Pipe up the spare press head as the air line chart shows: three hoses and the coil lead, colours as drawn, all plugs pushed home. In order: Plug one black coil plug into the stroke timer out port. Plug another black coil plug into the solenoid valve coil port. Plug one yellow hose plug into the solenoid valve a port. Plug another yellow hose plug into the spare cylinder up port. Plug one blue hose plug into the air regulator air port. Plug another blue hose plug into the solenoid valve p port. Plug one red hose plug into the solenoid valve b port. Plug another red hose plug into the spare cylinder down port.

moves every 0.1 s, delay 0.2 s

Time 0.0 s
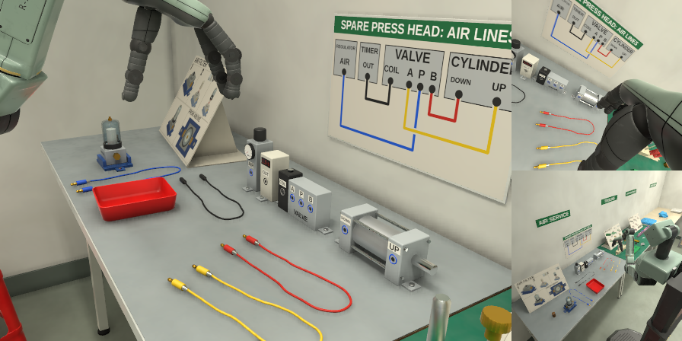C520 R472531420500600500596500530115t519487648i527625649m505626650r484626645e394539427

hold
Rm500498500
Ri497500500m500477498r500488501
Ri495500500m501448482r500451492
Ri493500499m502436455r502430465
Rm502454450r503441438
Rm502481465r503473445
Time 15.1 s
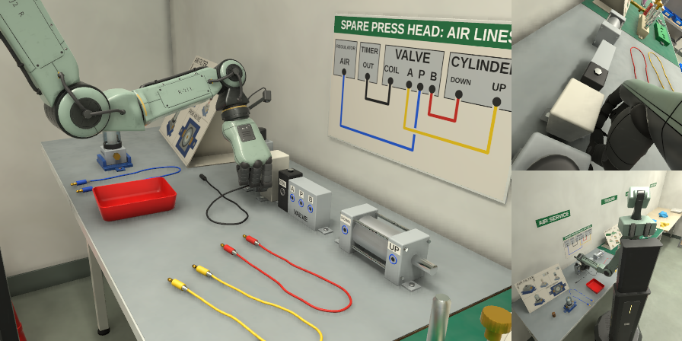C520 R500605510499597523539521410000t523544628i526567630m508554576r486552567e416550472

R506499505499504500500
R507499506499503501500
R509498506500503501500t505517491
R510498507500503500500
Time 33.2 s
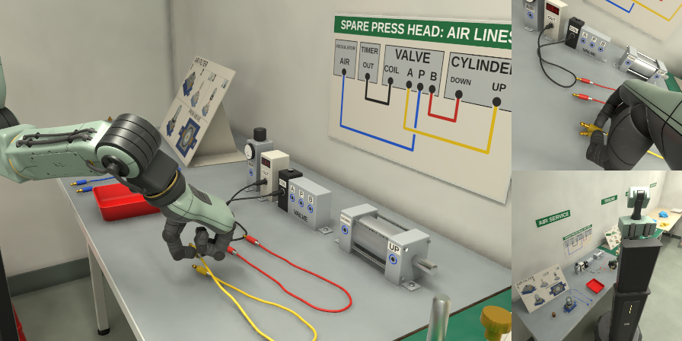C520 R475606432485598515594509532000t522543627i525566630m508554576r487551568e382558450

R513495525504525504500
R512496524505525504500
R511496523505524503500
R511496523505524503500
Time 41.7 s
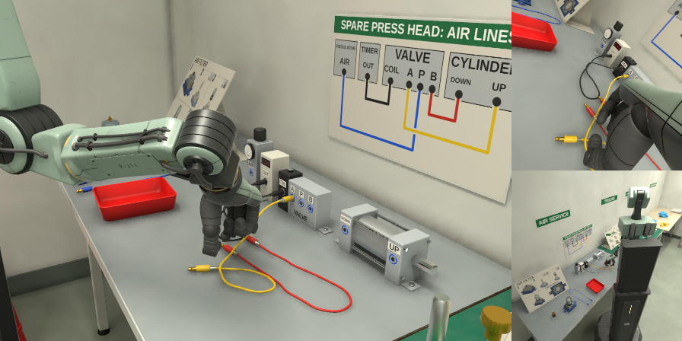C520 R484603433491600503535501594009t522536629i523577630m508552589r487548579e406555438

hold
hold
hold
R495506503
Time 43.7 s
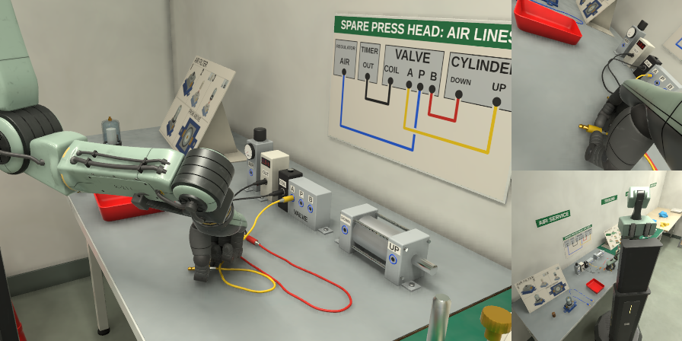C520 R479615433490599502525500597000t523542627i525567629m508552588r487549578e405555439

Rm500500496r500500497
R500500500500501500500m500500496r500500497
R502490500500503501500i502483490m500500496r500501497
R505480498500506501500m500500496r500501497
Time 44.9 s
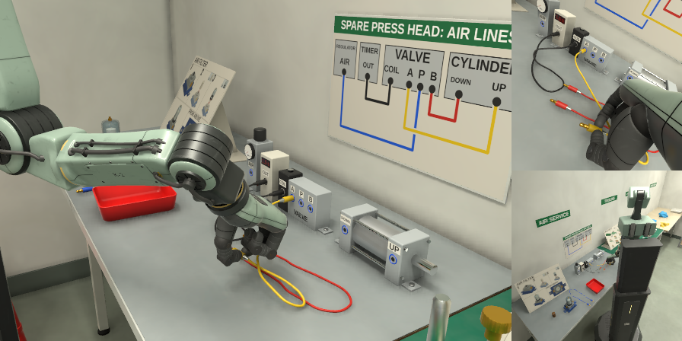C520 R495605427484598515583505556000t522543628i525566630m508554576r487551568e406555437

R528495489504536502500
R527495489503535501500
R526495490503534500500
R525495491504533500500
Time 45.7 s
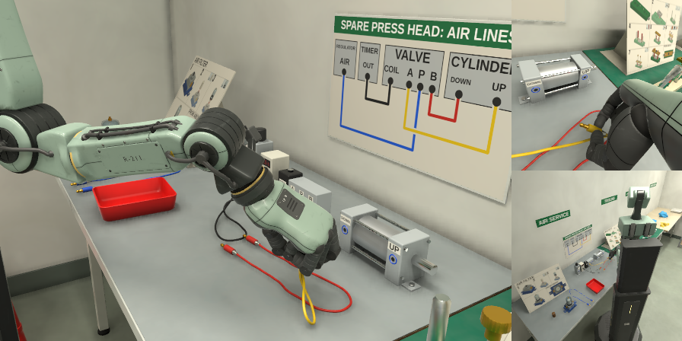C520 R519601418507593536590510456000t522543628i525566631m508554576r487552568e407555439

R522496493502529498500
R521496494502527498500
R520497494502525498500
R517499495501520498500
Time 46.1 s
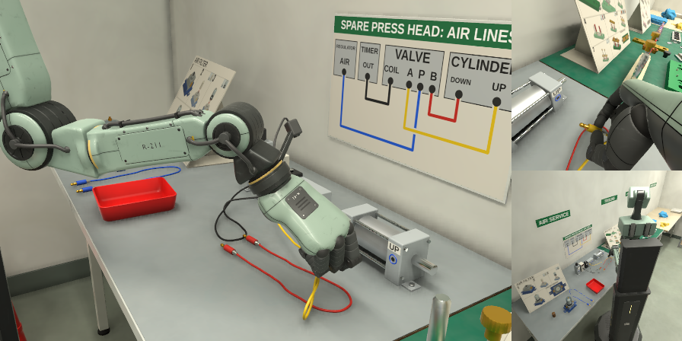C520 R530599415525591533562511423000t522543628i525566631m508554576r487552568e411554441

R514500498501515498500
R508501500500509499500
R503500500
hold
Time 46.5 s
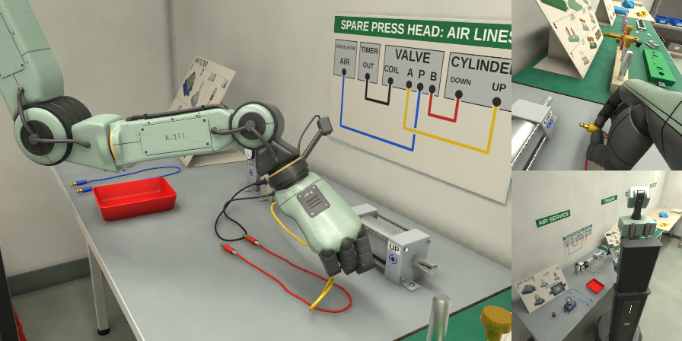C520 R537598413536589527539512409000t522543628i525566631m508554576r487552568e417552441

hold
R508506504497500508500
R516512509494501515500
R520512511493501517500
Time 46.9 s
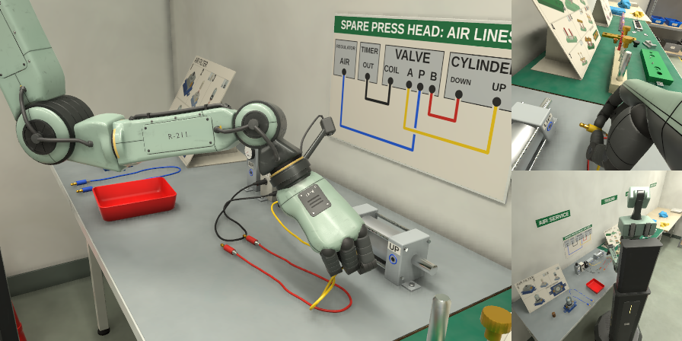C520 R538599413534590526538512408000t522543628i525566631m508554576r487552568e418552442

R519512511493501517500
R517508510495501514500
R514504509497500509500
R512501507498500505500
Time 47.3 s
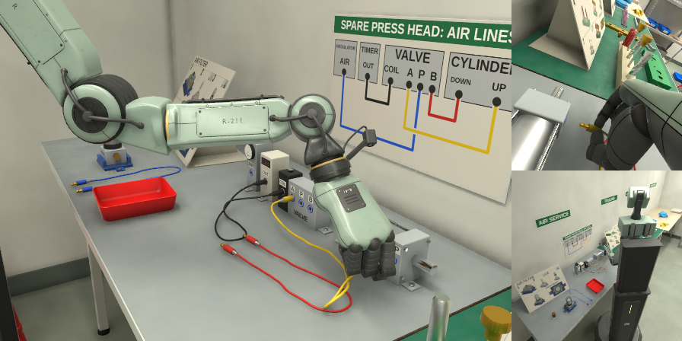C520 R545605417511598517533512406000t522543628i525566631m508554576r487552568e436543443

R510500506
R507500504
hold
Rt503520489i504480487
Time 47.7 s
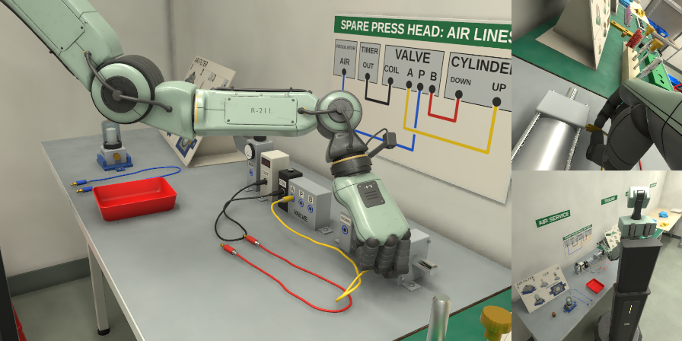C520 R550606420504599514532512406000t522543628i525566631m508554576r487552568e448536444

hold
hold
R503499502500501500500
R506499504500502500500
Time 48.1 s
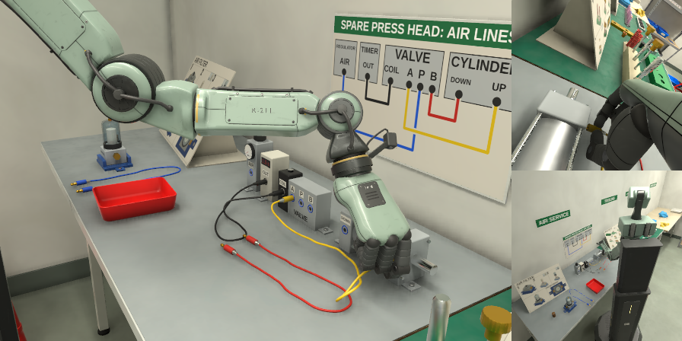C520 R550606420505599514532512406000t522544628i525566631m508554576r487552568e448535444

R508498505500503500500
R509498506500503500500
R510499507499503500500
R511498508499503500500
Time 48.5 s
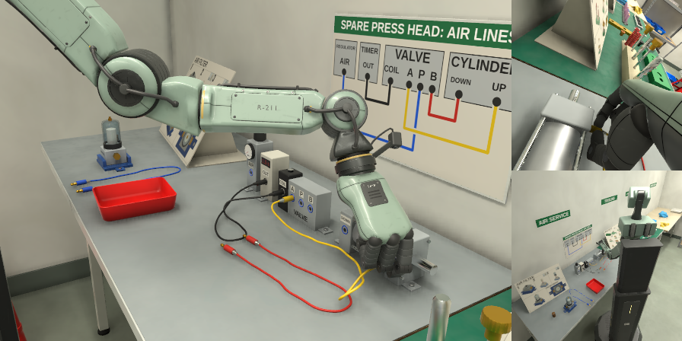C520 R551606421505599514529512405000t521544628i525566631m508554576r487552568e451533445

R512498509500503500500
R514498511500503500500
R513498510500502500500
R511498508
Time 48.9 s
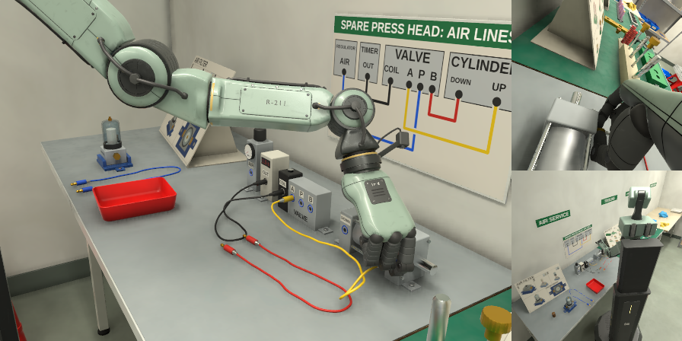C520 R553606422505599513523512403000t516545627i525566631m508554576r487552568e455530446

hold
hold
R502500502
R497501498500500500500t507514493i502485491
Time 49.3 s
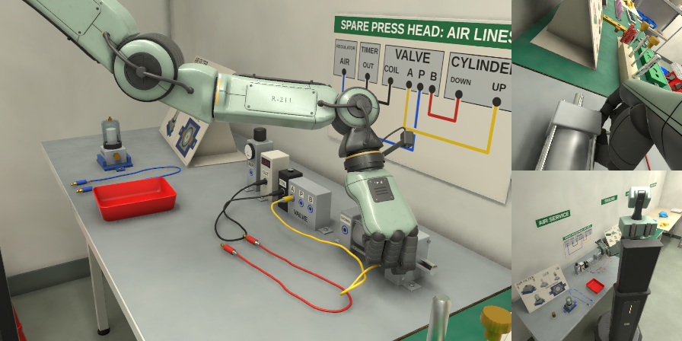C520 R554605423505599513521512403000t515545627i525566631m508554576r487552568e457527446

R497501497t502505498i501494498
Rt498500499i499500500
Rt498500499i498501500
R498502499t499500499
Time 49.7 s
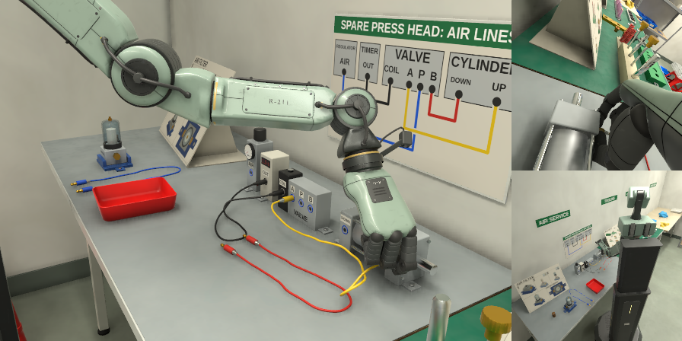C520 R554605422505599514521512403000t517544628i527566631m508554576r487552568e455529446

R498501498t500499500i500501500
Rt500498500i500503500
R499501499t502493501i499509500m500499504r500498503
Rt505490502i499509499m500499507r500497507
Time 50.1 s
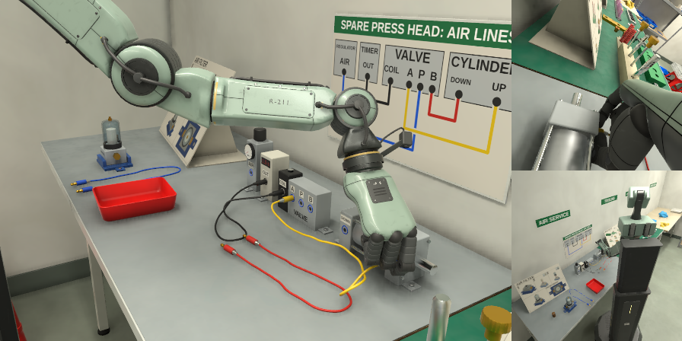C520 R553605422505599513521512403000t515542628i525568631m508554576r487552568e455529446

R500500501t506492501i499506499m500500507r500497508
Rt504499500m500500507r500499507
R500500501i499500500m500500506r500499505
Rt501503499m500499505
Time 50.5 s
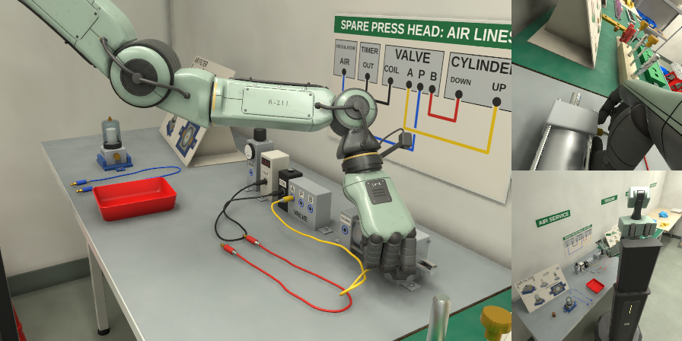C520 R553606422505599513521512403013t521533629i524577630m508553583r487549575e455529446

Rt501502500r500500502
hold
Rm500500501
Rt501501500
hold
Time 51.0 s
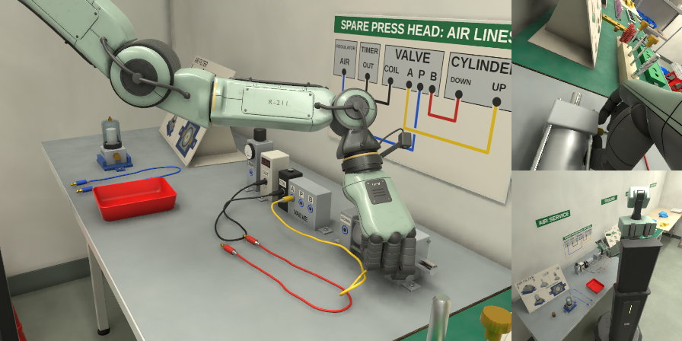C520 R553606422505599513521512403009t522537629i523577630m508552589r487549580e455529446

Rt501500500
R499498500
R494490499500498500500
R487482499500495500500
R480485506501490500500
R476493515501484500500t499499500
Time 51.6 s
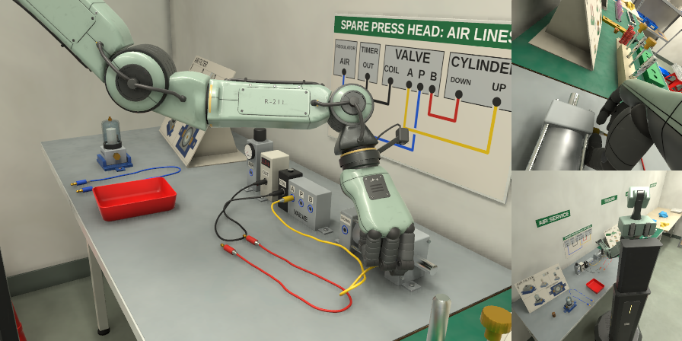C520 R551603422505599513524512404009t523537629i523577630m508552589r487549580e453531446

R474498520501481500500
R472498522501478500500
R466499526501474500500
R461501530501472499500
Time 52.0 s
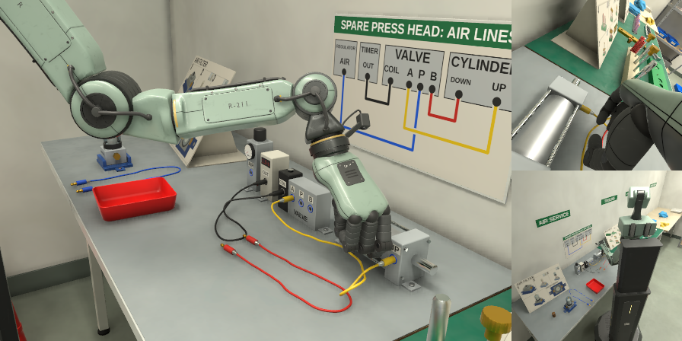C520 R541599428502599515546513412010t522536629i523577630m508552589r487549580e438542447

R456501534501469499500
R452501537501466500500
R450501539501464500500
R449501539502464500500
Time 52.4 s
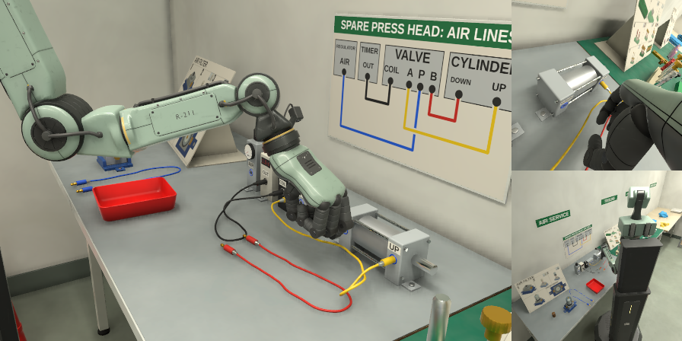C520 R523599442496599515580512441010t522536629i523577630m508552589r487549580e416553448

R449501539502464500500
R449501539502465500500
R449501539502465500500
R450501539502464501500
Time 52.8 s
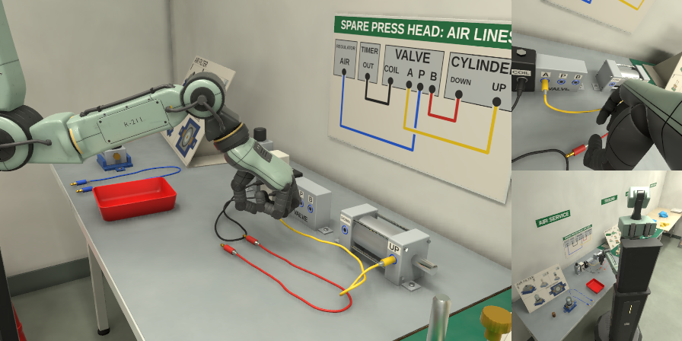C520 R501599459490599511599511491010t522536629i523577630m508552589r487549580e394557449

R450501539502464501500
R449501539502465501500
R448501539502465501500
R448501539502465501500
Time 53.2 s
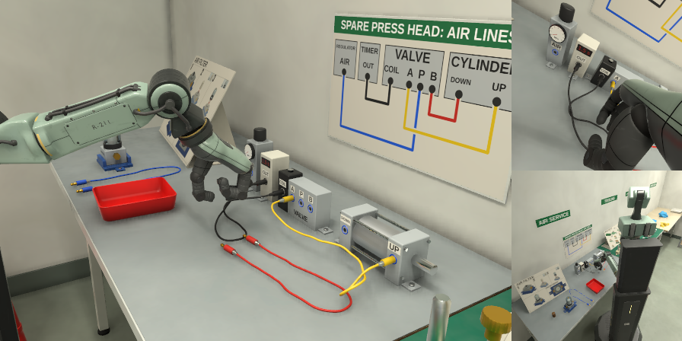C520 R478599476486599506590511543010t522536629i523577630m508552589r487549580e379557448

R448501539502465501500
R448502539503465501500
R447502539503465502500
R447501539502466502500
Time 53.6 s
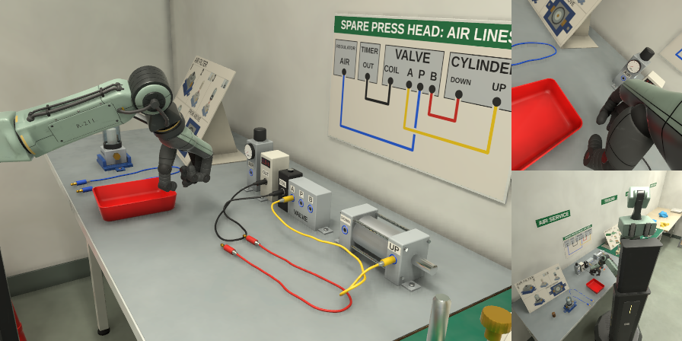C520 R456599493485599498556510582010t522536629i523577630m508552589r487549580e370557445

R448501537502467501500
R448502536503467501500
R448503534504469502500
R448503532504471502500
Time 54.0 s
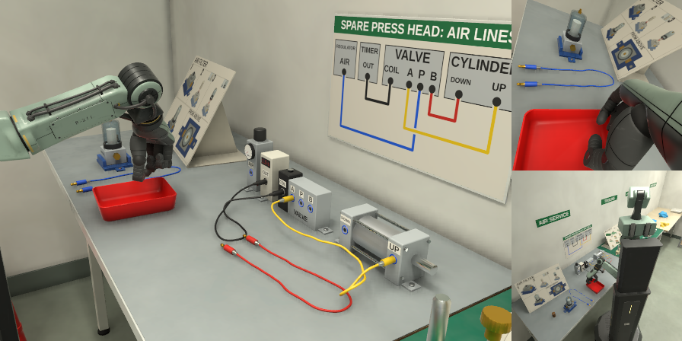C520 R433600509487599492508509599010t522536629i523577630m508552589r487549580e370556440

R452504527504475501500
R458505521505480501500
R467507515505486502500
R476509511504490501500
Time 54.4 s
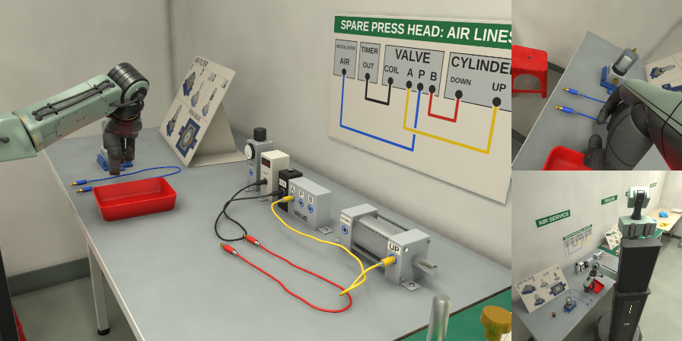C520 R412601522490599492468505595010t522536629i523577630m508552589r487549580e374556438

R486507506503494501500
R495503502
hold
hold
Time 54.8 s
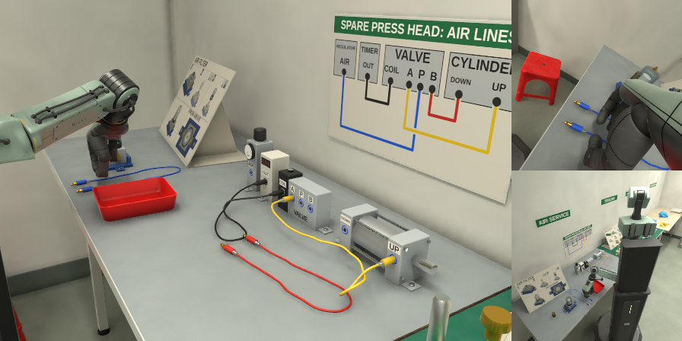C520 R403604527491599495456500590010t522536629i523577630m508552589r487549580e375556436

R493507500500499500500
R487513500500498500500
R486517500500498501500
R489517500500498501500
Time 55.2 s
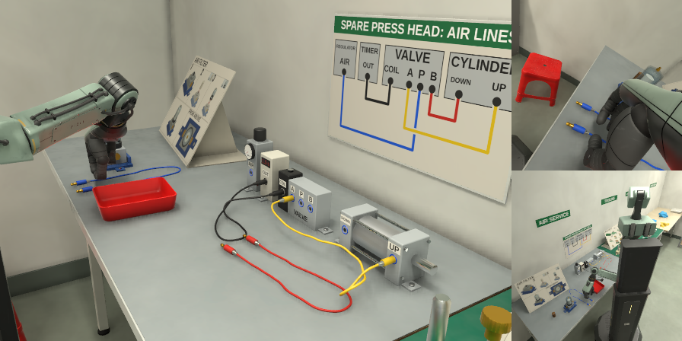C520 R401606527490599495455500589010t522536629i523577630m508552589r487549580e375556436

R493516500
R498513500t500502500i500498500
R500508500t500505500i500495500
R500504500
